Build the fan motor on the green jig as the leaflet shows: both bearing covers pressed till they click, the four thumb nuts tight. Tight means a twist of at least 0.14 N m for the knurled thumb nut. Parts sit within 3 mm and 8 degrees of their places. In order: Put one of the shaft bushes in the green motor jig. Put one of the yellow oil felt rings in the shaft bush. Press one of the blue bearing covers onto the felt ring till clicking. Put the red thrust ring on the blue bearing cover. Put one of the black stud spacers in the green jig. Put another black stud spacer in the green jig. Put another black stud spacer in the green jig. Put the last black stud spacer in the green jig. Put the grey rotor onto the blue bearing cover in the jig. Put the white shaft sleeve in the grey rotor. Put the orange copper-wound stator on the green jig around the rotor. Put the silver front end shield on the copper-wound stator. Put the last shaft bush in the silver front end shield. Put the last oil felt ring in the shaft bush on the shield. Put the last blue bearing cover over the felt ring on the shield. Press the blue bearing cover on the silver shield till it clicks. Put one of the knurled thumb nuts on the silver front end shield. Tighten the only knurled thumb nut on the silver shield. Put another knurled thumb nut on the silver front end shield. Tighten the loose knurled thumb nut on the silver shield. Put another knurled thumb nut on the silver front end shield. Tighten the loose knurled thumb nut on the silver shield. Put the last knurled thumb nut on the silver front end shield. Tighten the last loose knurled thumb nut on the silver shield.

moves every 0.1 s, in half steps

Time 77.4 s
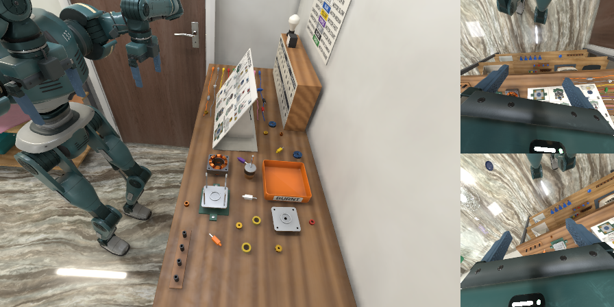C546 R406585361500600499531501595110e376564301 L435605439500600501531499595110e445566511

R500500500500500500460
R504502492500512500460e490494497
R507504482498534500460e472480491
R512506469496556500460e453462490
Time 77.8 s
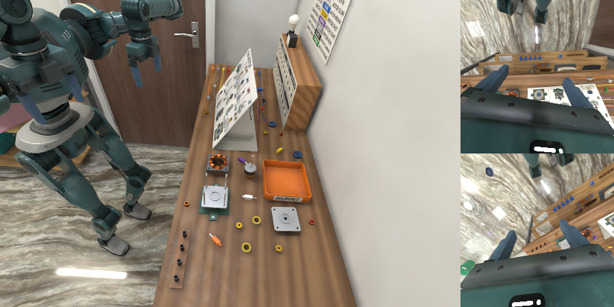C546 R407585358499600498547502588084e374562301 L435605439500600501531499595110e445566511

R516506459496572500460e441454491
R518506453496582500460e446458495
R517508451496584500460e462476496
R518508453496584500468e478492497
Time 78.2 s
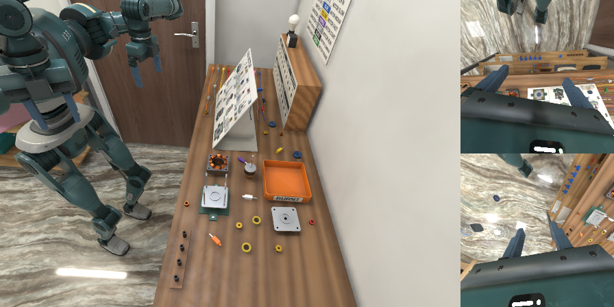C546 R410587350497600496585504553052e363555299 L435605439500600501531499595110e445566511

R518508453494584500500e486500497
R518508453494584500500e488502497
R518508453496584500500e490502497
R518510455496584500500e492502496
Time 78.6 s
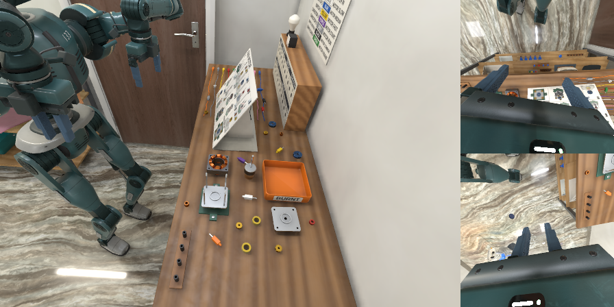C546 R414589339494600496599506485029e360555298 L435605439500600501531499595110e445566511

R518510455494584500500e494500498
R518508455494584500500
R518508455496584500500
R518508455496584500500
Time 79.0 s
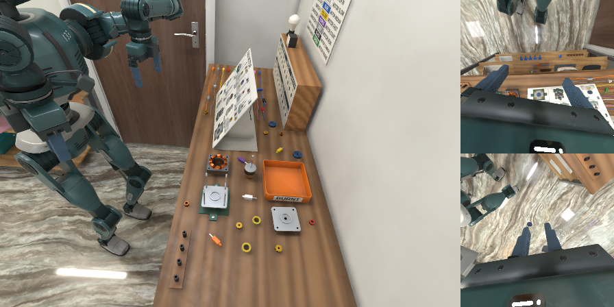C546 R418590329491600497571505430029e359556298 L435605439500600501531499595110e445566511

R518508455494584500500
R518508455494584500500e498498500
R518510455494584500500e498494502
R518508455496584500500
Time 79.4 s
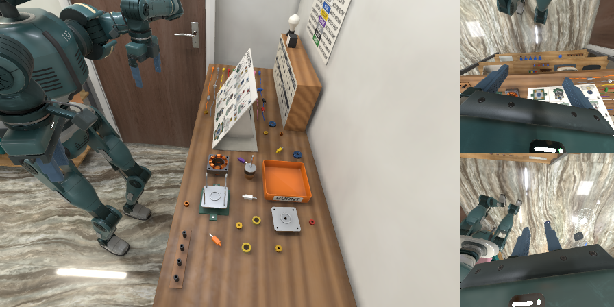C546 R422592319489599500516502401029e359555298 L435605439500600501531499595110e445566511

R520508457498584502500
R520510457502584502500
R520510457504584500500
R518508457504584500500e496502498
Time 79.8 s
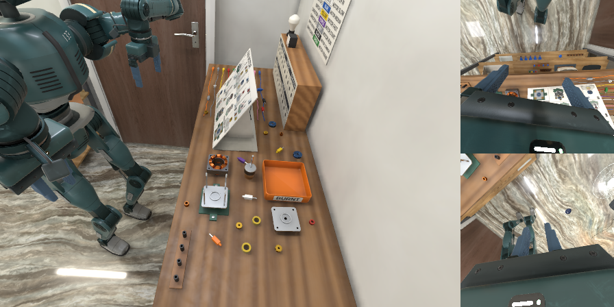C546 R426594310490599509455503411029e359557297 L435605439500600501531499595110e445566511

R520508457504584500500e498498500
R522508457504584500500
R522508457504584500500
R522508457504584500500
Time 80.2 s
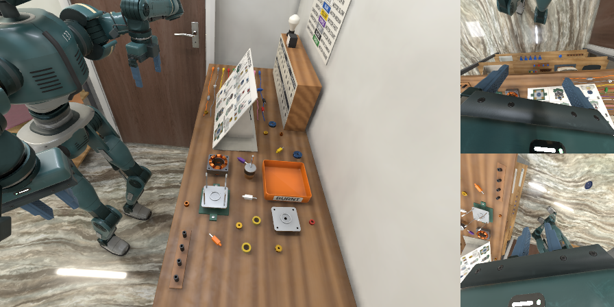C546 R431596301497599516411505454029e359557297 L435605439500600501531499595110e445566511

R522508455504584500500
R522508455504584500500
R522508455504584502500
R522508455504584502500
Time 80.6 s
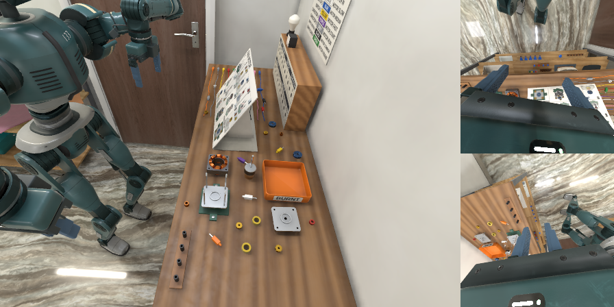C546 R436598292507598518401504515029e360558297 L435605439500600501531499595110e445566511

R522508453504584500500
R522508453504584500500
R522508453504584500500
R522508453504584500500
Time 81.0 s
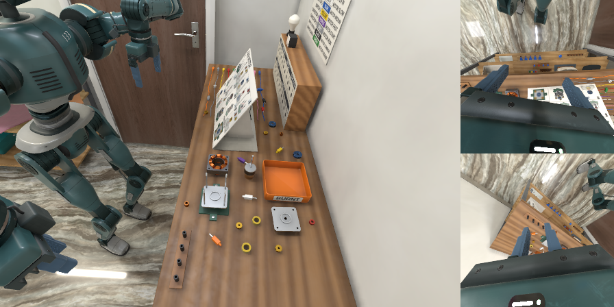C546 R441599281517598513429502570029e361559297 L435605439500600501531499595110e445566511

R522508453504584500500
R518508457504572500500
R512506467504556498500e508492504
R507504480502536498500e504492502
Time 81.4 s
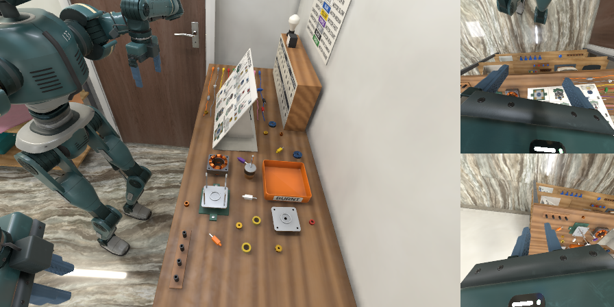C546 R444601273522597507470500595029e363559298 L435605439500600501531499595110e445566511

hold
hold
hold
B501499502
B502498508
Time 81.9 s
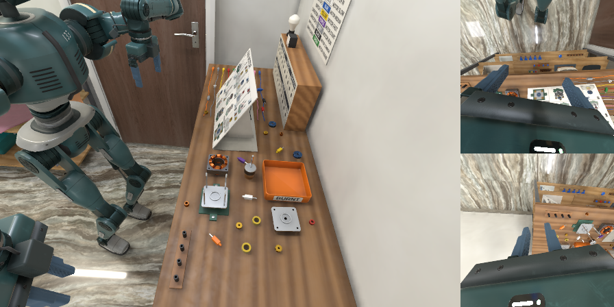C546 R444601273522597506473500596029e364558298 L435605439500600501531499595110e445566511

R502500500 B503497516
R502500500 B505495525
B508493533
B510491541
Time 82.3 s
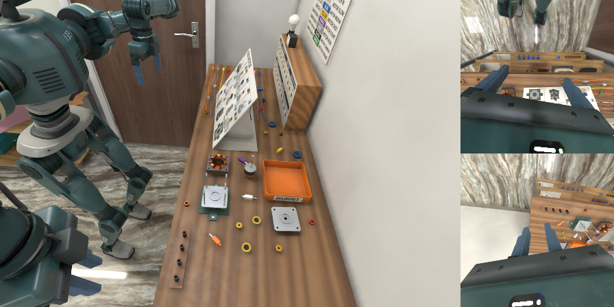C546 R456601278522597508466500594029e374558297 L435605442500600501524499597110e440566515

B511489547
B512488554
B514487560
B516486566
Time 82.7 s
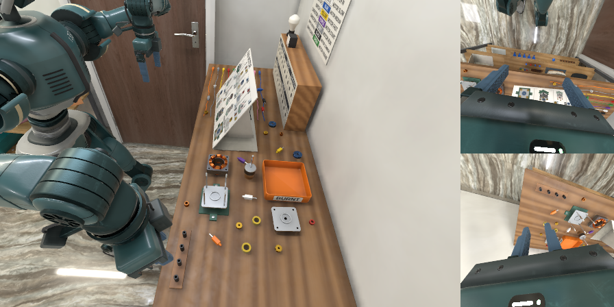C546 R482601290520597511452500588029e398558296 L435605450500600501509499600110e429566522

B517485571
B518484575
B518483578
B519483581
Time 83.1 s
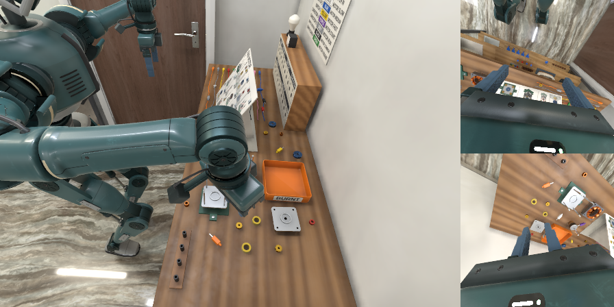C546 R514601314517597515434500575029e431558302 L434605460500600501486499599110e411566529

B520483583
B520483584
B520482584
B520482584
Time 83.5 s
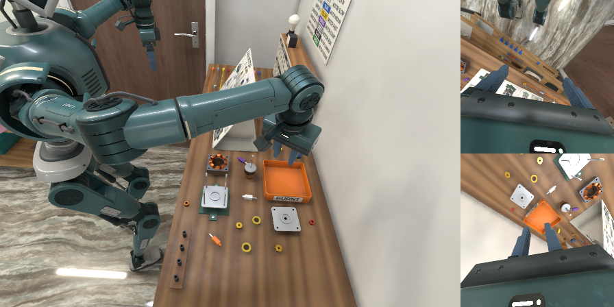C546 R543601350513597519417500556029e465558317 L429605471500600500462499593110e390566533

B519483582
B519484580
B518484577
B517484573
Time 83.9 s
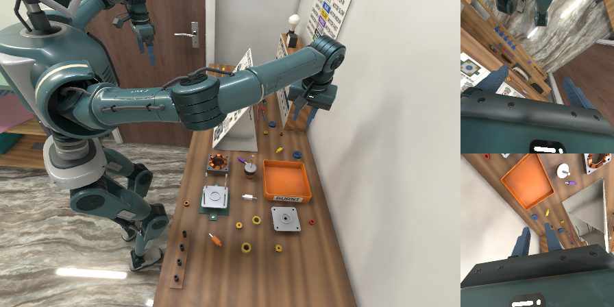C546 R561601390508597521406500535029e494558339 L422605480500600500441500581110e369566530

B516485568
B515486562
B513488557
B511489551
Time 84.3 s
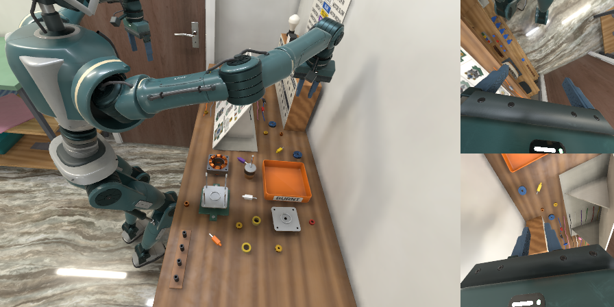C546 R569601423504597522401500516029e512558361 L415605485499600500427499568110e354566525

B510491544
B509492536
B507494528
B504495520
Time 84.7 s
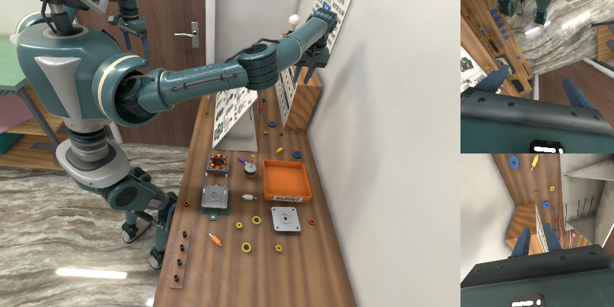C546 R571601444501597523400500505029e521558376 L411605488499600500420499560110e345566521

B502497512
hold
hold
R500528500
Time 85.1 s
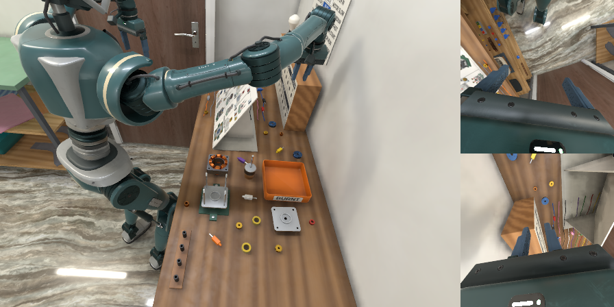C546 R571601448501597523400500503029e523558378 L410605489499600500418499558110e343566520

R498558500
R500588498
R500602498500502500500
R498610500
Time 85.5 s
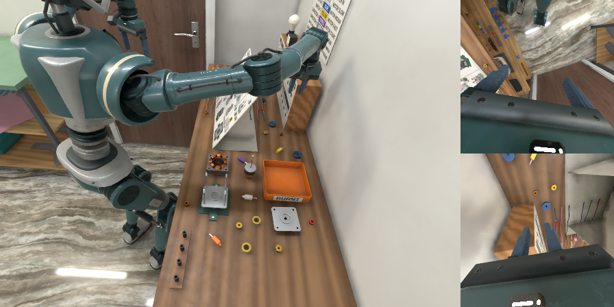C546 R571615447501597523400500503029e524565376 L410605489499600500418499558110e343566520

R498610500
R500612500
R500612498
R500610498e505534516
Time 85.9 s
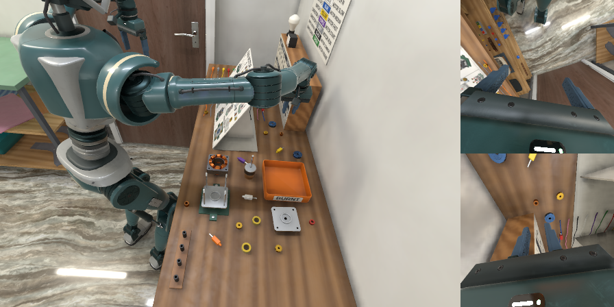C546 R570642448501597522400500504029e526573376 L410605489499600500418499558110e343566520

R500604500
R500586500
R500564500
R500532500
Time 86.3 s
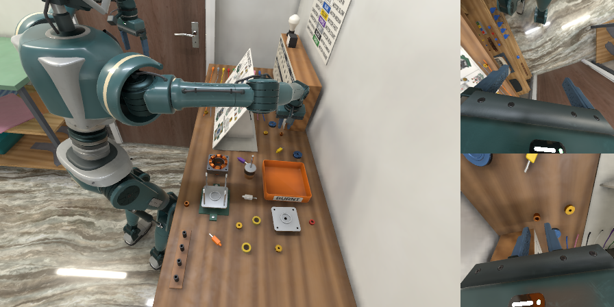C546 R571660447501597523400500504029e526580380 L410605489499600500418499558110e343566520

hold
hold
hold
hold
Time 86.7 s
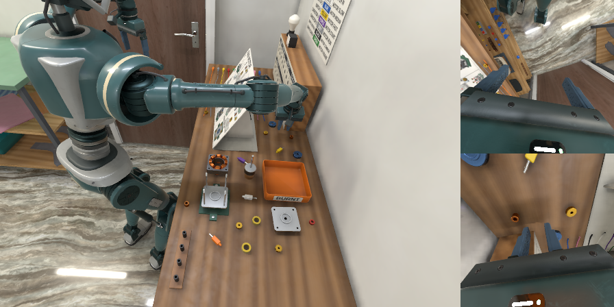C546 R570662448501597523400500504029e526581380 L410605489499600500418499558110e343566520

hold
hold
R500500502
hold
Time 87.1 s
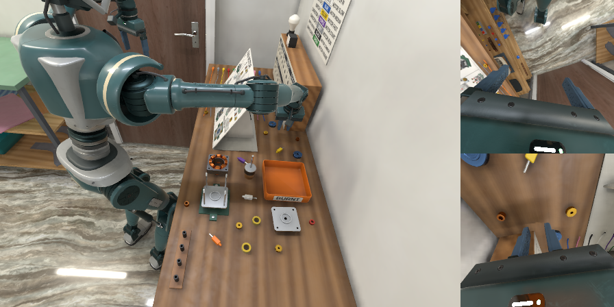C546 R570662448501597523400500504029e526581381 L410605489499600500418499558110e343566520

hold
hold
R500472500
R500442500
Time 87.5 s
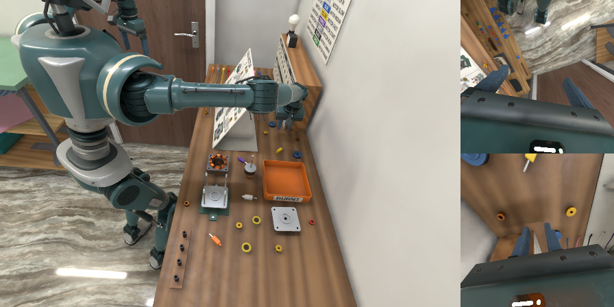C546 R570660448501597523400500504029e526580380 L410605489499600500418499558110e343566520

R500412500
R500398500
R500390502
R502394500498496500500
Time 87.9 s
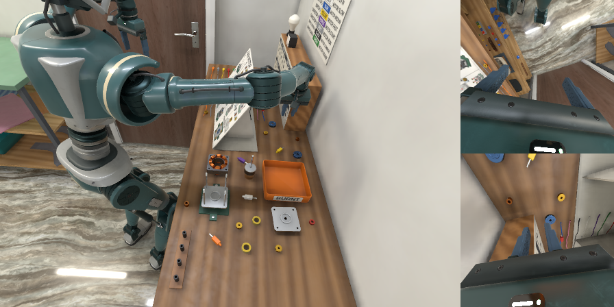C546 R570639448501597523400500504029e526572376 L410605489499600500418499558110e343566520

R506418496494482492500
R510446493489466483500
R514470491483446475500e496478508
R515484489478432467500e498480506
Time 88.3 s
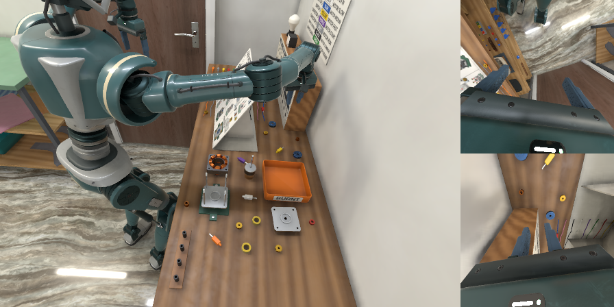C546 R572626446508598517403511480029e525567376 L410605489499600500418499558110e343566520

R519490489476426463500e498488496
R521494487478424463500e499500482
R525498487478424465500e501512476
R527500487478424463500e501510472
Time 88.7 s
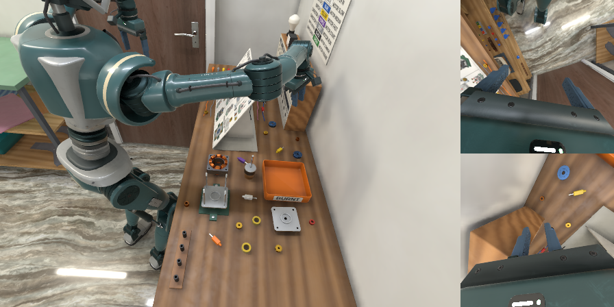C546 R577624444527596511434526429029e525566373 L410605489499600500419499558110e343566520

R525504487476426463500
R523504489478426463500
R522506491478424463500
R520506493478424463500e498526458
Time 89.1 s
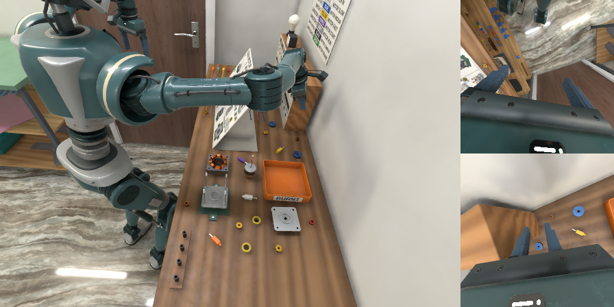C546 R582625441543589514482524405029e524568366 L409605489499600500418499558110e343566520

R518508495476424463500
R516514497478426463500
R514528499488428467500
R512546499500430470500
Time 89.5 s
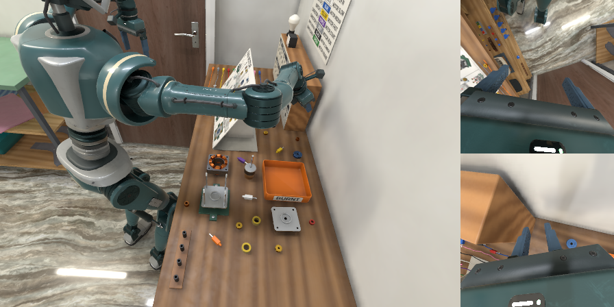C546 R586628441555577532546504412029e523574357 L409605489499600500418499558110e343566520

R510560499509438476500
R504566502513446483500
R502566502513454487500
R504556500511466489500
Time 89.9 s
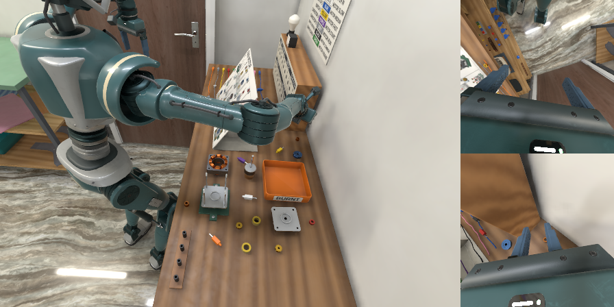C546 R587640441547567557576501435029e521580351 L410605489499600500418499558110e343566520

R504550498508478492500e500528502 Le500500500
R504546498506482494500
R504550496506482494500
R504550498506482494500
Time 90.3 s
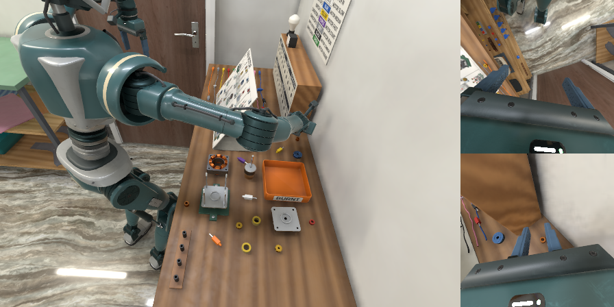C546 R588652441539560570587501451029e522587352 L410605489499600500418499558110e343566520

R502554498504484496500
R500540498504490498500
hold
hold
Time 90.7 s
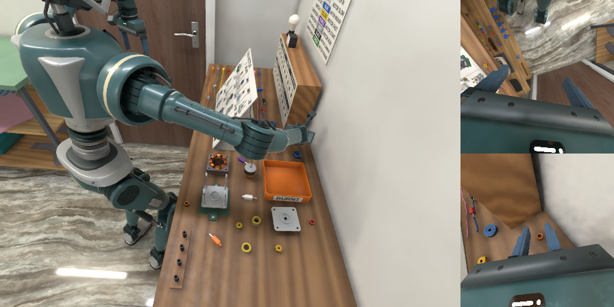C546 R588660441534557574591500458029e521595353 L410605489499600500418499558110e343566520

hold
R500516502
R502530504
R500534504
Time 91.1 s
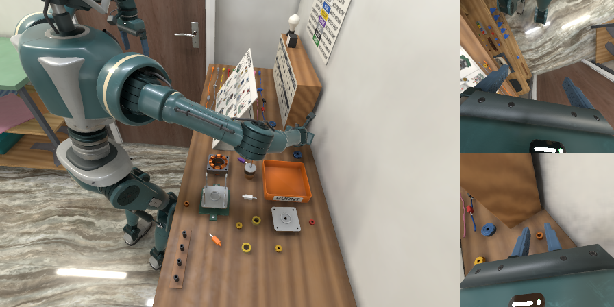C546 R588663441534557574591500458029e521597354 L410605489499600500418499558110e343566520

R500528502
R500518500
hold
hold
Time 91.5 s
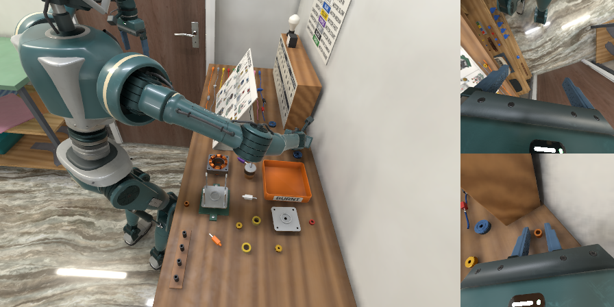C546 R588667442534557574591500458029e521600356 L410605489499600500418499558110e343566520

R498500500500500500477
hold
R500500498
hold
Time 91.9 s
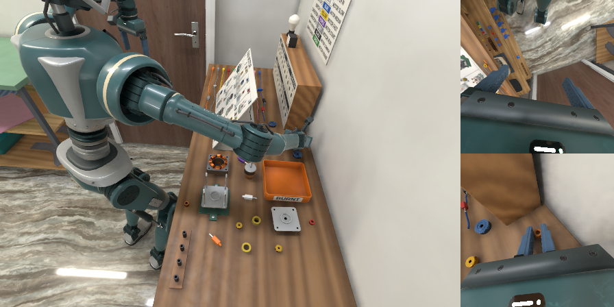C546 R588667442534557575591500458015e521599356 L410605489499600500418499558110e343566520

hold
hold
R496474502500498500500
R488444503500494500500
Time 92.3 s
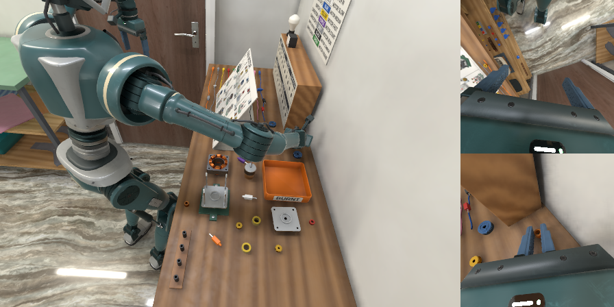C546 R588663442534557575591500459015e521598355 L410605489499600500418499558110e343566520

R472420503500488500500
R454412506500480500500
R442412509500470500500
R435414511500462502500
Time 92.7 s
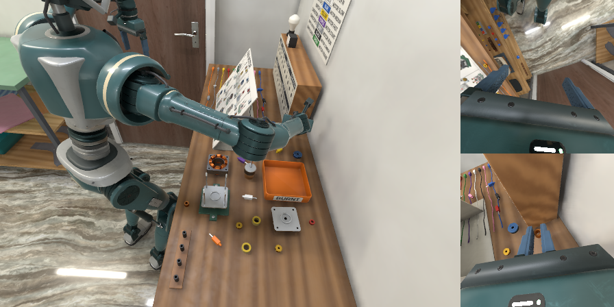C546 R578645443521558579597500475015e520589347 L410605489499600500418499558110e343566520

R431412512500460502500
R430412510500460500500
R430410510500462500500
R430410510500462502500
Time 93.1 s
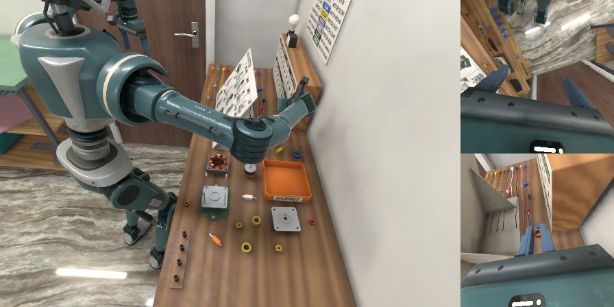C546 R563626444498558582600500503015e517585342 L410605489499600500418499558110e343566520

R430410510500462502500
R428410508502462500500
R428410508502462500500
R430412508500462502500
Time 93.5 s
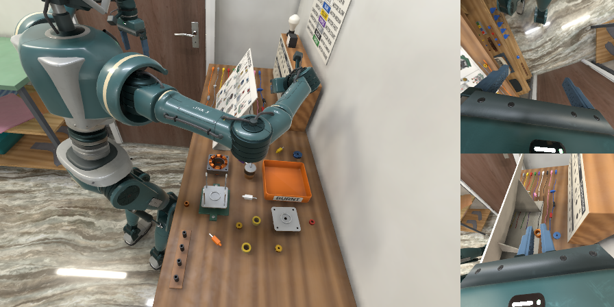C546 R550610445479558579597499526015e517583341 L410605489499600500418499558110e343566520

R436422507500466502500
R442436505500470502500
R442464505500468500500
R438490503500466500500
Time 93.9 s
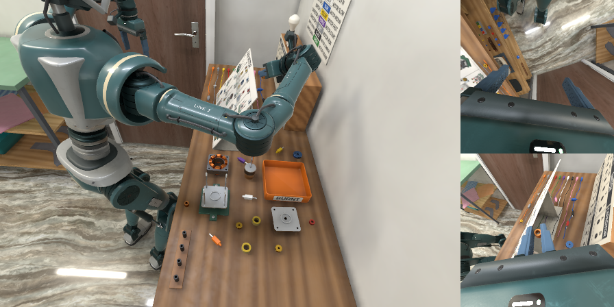C546 R535597446458558570586500551015e519582345 L409605489499600500418499558110e343566520

R416508504502456502500
R396514503500444502500e511498527 Le500500500
R386518504500438500500
R390516504500440500500
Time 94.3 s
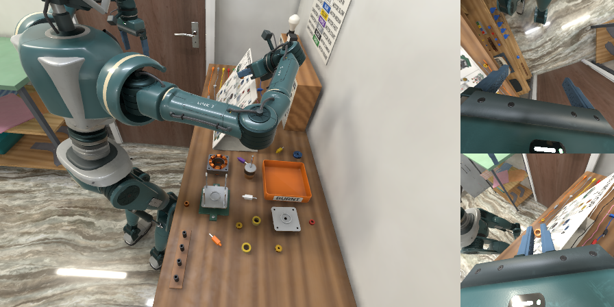C546 R516599447437557552563500578015e521582351 L410605489499600500418499558110e343566520

R410516501500450500500
R436510499500464500500
R466504498500480500500
hold
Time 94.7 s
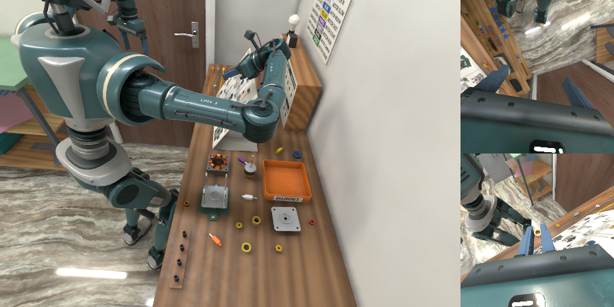C546 R501601446425558532539500592015e524583357 L410605489499600500418499558110e343566520

R500500500
hold
hold
B495497492
B486492478
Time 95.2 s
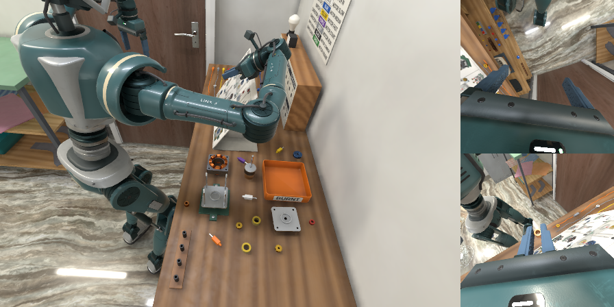C546 R502601446425558532539500592015e523583356 L410605489499600500419499558110e344566519

B475487461
B465482447
B458479437
B455478431
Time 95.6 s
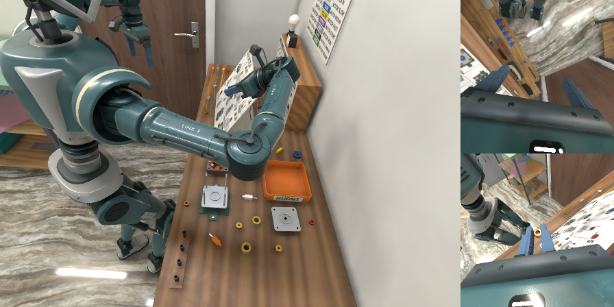C546 R505601414431558543553500585015e513583323 L420606470499600500428499570110e359566511

B454478429
B456479431
B460481438
B467484448
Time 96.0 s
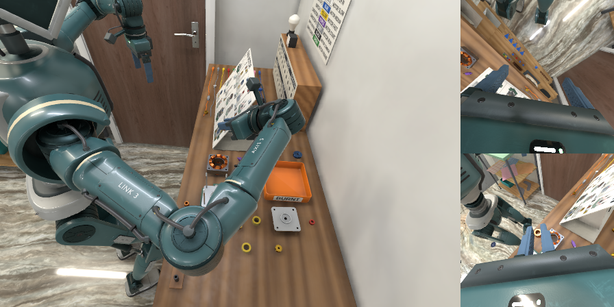C546 R500601371441557557569499573015e490583280 L429605442499600501444499583110e378566495

B476487461
B486492477
hold
hold
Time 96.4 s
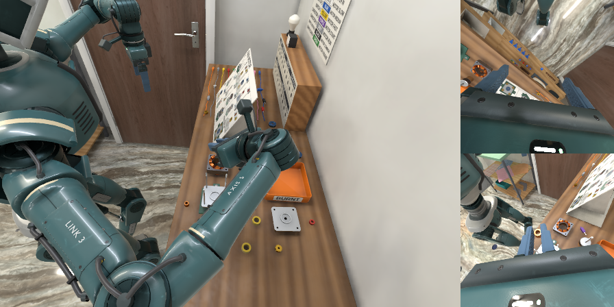C546 R496601354446557561574499567015e479583265 L431605431500600501451499587110e384566488

hold
hold
hold
hold
